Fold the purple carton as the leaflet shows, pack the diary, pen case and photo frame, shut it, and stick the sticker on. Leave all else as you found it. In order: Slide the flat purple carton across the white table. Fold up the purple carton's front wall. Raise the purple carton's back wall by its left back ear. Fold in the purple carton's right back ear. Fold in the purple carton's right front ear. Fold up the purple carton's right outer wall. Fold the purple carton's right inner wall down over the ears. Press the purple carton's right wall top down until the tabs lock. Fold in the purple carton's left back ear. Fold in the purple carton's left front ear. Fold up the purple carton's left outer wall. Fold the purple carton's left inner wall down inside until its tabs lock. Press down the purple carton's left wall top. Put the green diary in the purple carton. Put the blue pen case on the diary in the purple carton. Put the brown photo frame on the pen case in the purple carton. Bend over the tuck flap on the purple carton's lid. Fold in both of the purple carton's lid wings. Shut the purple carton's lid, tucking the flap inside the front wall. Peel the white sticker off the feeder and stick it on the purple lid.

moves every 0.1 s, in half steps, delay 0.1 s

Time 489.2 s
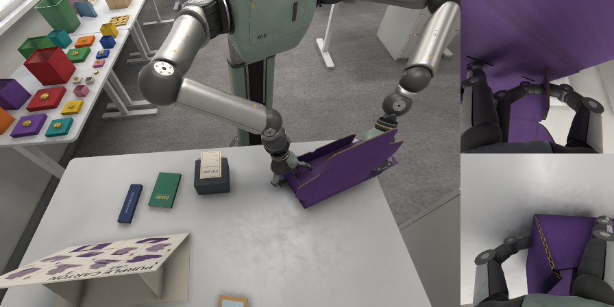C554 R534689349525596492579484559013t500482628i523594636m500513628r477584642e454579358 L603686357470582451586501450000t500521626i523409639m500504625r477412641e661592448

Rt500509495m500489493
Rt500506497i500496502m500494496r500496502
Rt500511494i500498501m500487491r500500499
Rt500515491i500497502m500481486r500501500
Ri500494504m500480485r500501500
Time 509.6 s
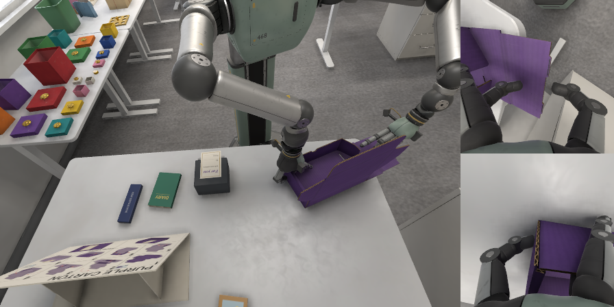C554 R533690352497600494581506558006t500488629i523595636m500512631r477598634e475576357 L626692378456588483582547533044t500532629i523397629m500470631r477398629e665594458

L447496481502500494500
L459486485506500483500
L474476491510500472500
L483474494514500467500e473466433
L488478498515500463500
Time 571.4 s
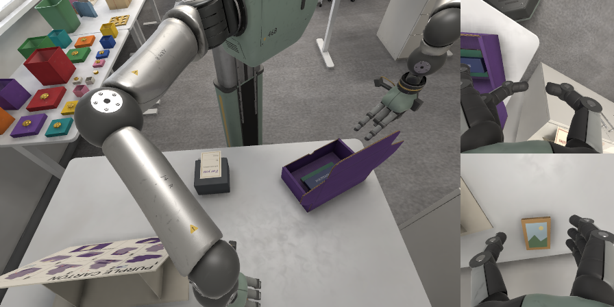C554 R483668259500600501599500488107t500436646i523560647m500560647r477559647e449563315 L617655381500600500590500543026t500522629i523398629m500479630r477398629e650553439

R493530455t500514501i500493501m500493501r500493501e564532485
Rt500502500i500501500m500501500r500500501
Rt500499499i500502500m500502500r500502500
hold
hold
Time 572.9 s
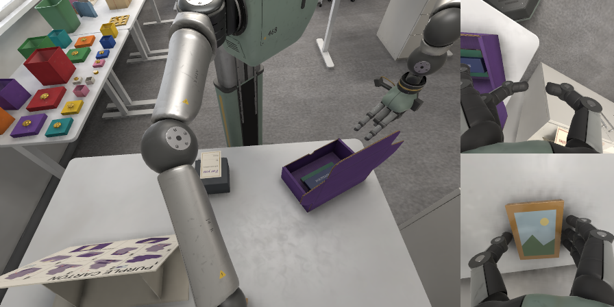C554 R480687247500600500599500488090t500447645i523555647m500554647r477554647e468579312 L617655381500600500590500543026t500522629i523398629m500479630r477398629e650552439

Rt500501500i500499500m500499500
Rt500504500i500498500m500497500r500497500
R499502504t500511500i500494500m500493500r500493500
R499500504t500520499i500489500m500489500r500488500
Rt500523498i500487500m500487500r500487500
Rt500520498i500489500m500489500r500489500
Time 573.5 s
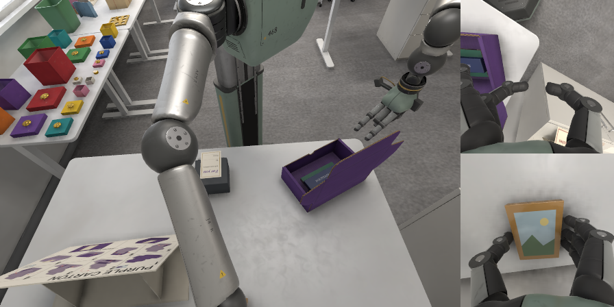C554 R480687246500600500599500488076t500454645i523548647m500548647r477548647e467579312 L617655381500600500590500543026t500522629i523398629m500479630r477398629e650553439

Rt500519498i500489500m500488500r500488500
R499500504t500520498i500489500m500488500r500487500
R499498504t500521497i500488499m500487499r500486499
R499494504t500522497i500487499m500486499r500485499
R499486504
R499474504
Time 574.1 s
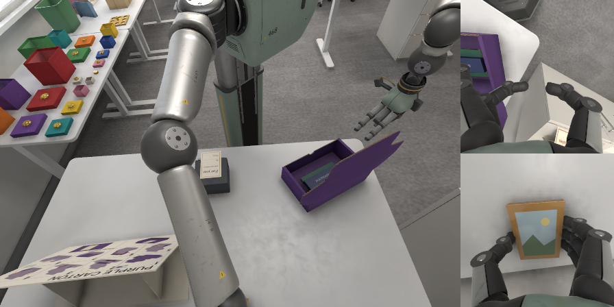C554 R481687246500600500599500488075t500454645i523547646m500546647r477546647e467578312 L617655381500600500590500543026t500522629i523398629m500479630r477398629e650552439

R499460507
R502434523
R507412545500498500500
R513420567500494500500
R517442584500492500500e431462524
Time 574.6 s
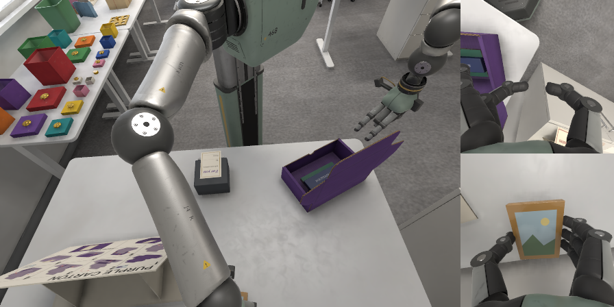C554 R482672253500600500599500489075t500454645i523546646m500546646r477546647e451566315 L617655381500600500590500543026t500522629i523398629m500479630r477398629e650552439

R521464597500490500500
R526474604500488500500
R527480607502486501500
R527480607503486500500
R527480610501486498500
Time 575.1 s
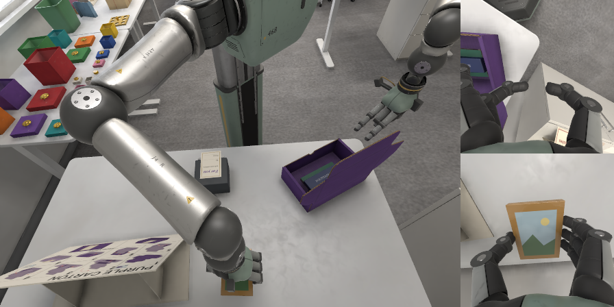C554 R488664279500600499600500501075t500454645i523546646m500546646r477546647e435563322 L617655381500600500590500543026t500522629i523398629m500479630r477398629e650552439

R525480608500486500500
R531482605502484501500
R538486603503482500500e507494498
R547492600503480500500e520490485
R553494597502480501500e540490476
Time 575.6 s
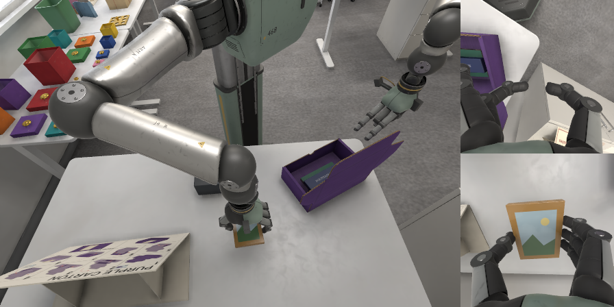C554 R498660307500600499599500516075t500454645i523546646m500546646r477546647e433563323 L617655381500600500590500543026t500522629i523398629m500479630r477398629e650552439

R559498595502480501500e555492467
R566498587501482498500e569492466
R577498573501484498500e593490462
R589500562501486498500e611490462
R595500557503488500500
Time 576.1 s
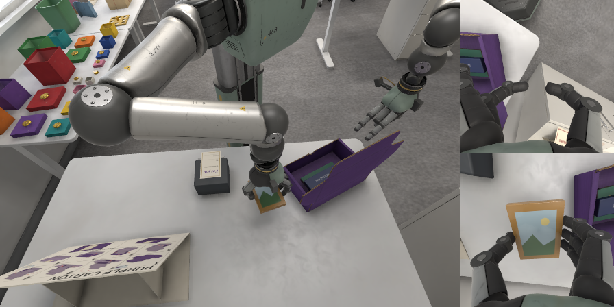C554 R514660327500600499595500531075t500454645i523546646m500546646r477546647e448561316 L617655381500600500590500543026t500522629i523398629m500479630r477398629e650553439

R595500554502490501500
R595502551500490500500
R599502547501492498500e619500496
R600504542501494498500e617498505
R603504538498494499500
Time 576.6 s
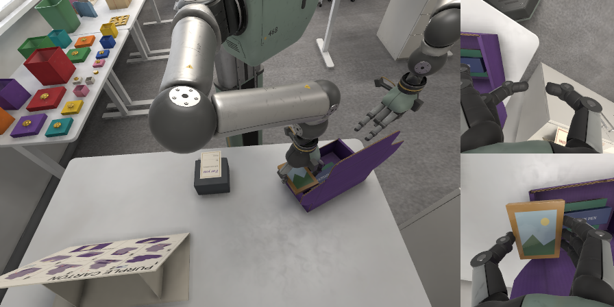C554 R543661341499600500591500540075t500454645i523546646m500546646r477546647e489560311 L617655381500600500590500543026t500522629i523398629m500479630r477398629e650553439

R601504538500494500500
R595504536501494498500
R556502523
R518498510
hold
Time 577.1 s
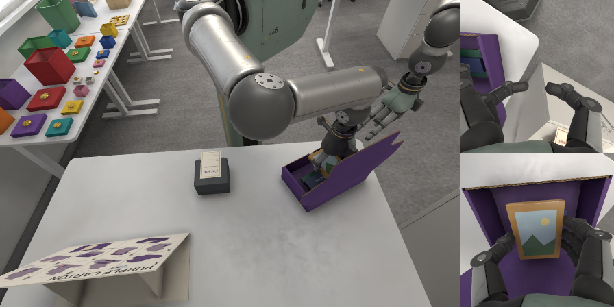C554 R565662349499600500590501544075t500454645i523546646m500546646r477546647e508562315 L617655381500600500590500543026t500522629i523398629m500479630r477398629e650552439

hold
hold
hold
R500524497
R502550494
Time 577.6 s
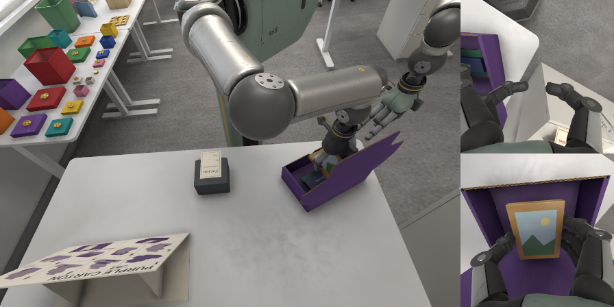C554 R565663348500600500590500544075t500454645i523546646m500546646r477546647e508563315 L617655381500600500590500543026t500522629i523398629m500479630r477398629e650552439

R501558493e515532504
R501550496
R500534497
R500522500
R499518502
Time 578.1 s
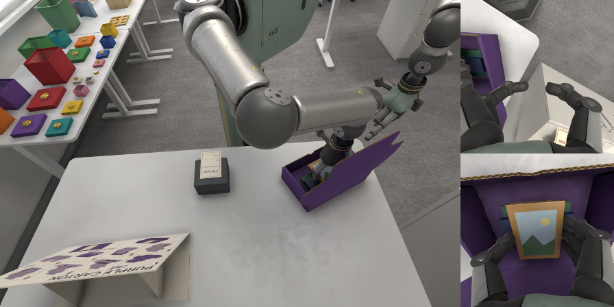C554 R566676346500600500590500544075t500454645i523546646m500546646r477546647e510570316 L617655381500600500590500543026t500522629i523398629m500479630r477398629e650553439

R497516503
R499510502
R497502500
hold
hold
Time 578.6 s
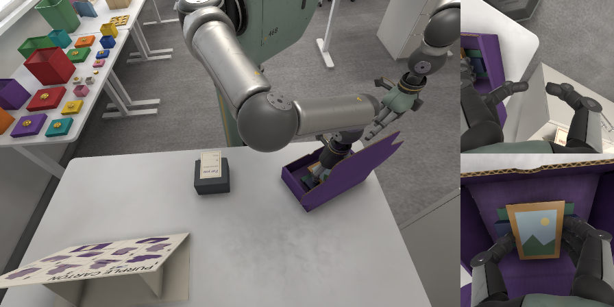C554 R566679347500600500590500544075t500454645i523546646m500546646r477546647e510572316 L617655381500600500590500543026t500522629i523398629m500479630r477398629e650553439

R499498502
hold
R499500502t500512499i500494500m500494500r500493500
Rt500501500i500500501m500500501r500500501
Rt500499500i500501500m500501500r500501500
hold
Rt500499500i500501500m500501500r500501500
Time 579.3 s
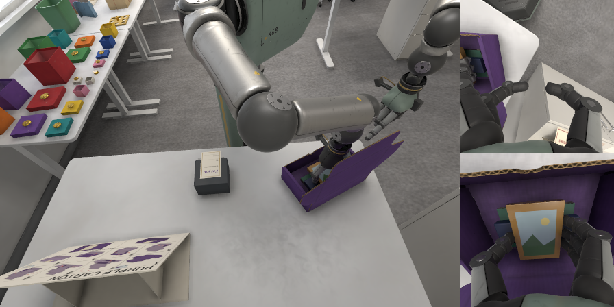C554 R566679347500600500590500544079t500452645i523549647m500549647r477548647e510572316 L617655381500600500590500543026t500522629i523398629m500479630r477398629e650553439

Ri500501500m500501500r500501500
Rt500495500i500505500m500505500r500505500
Rt500492500i500506500m500506500r500508500
Rt500493500i500504500m500504500r500505500
Rt500496500i500501500m500501500r500501500
Rt500499500
hold
R499484502
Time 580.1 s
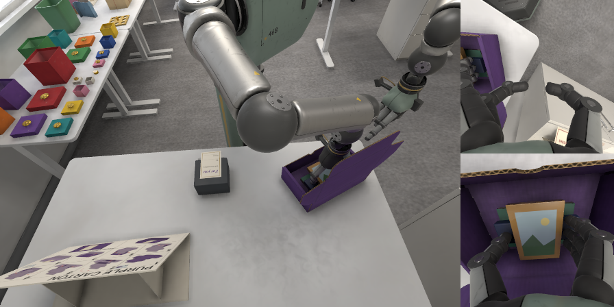C554 R566679347500600500590500544090t500445645i523553647m500553647r477554647e510572316 L617655381500600500590500543026t500522629i523398629m500479630r477398629e650553439

R497456500
R490428502
R479410506e476442491
R477424507
R486462504499500502500
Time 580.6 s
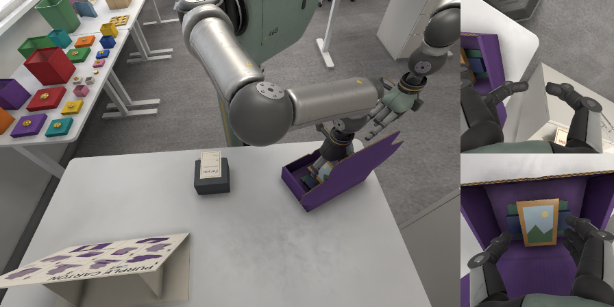C554 R563663347501600500590499544090t500445645i523553647m500553647r477554647e505561314 L617655381500600500590500543026t500522629i523398629m500479630r477398629e650552439

hold
hold
hold
Lt500502503i500501501m500498502r500501501
Lt500512511i500507506m500487511r500508506
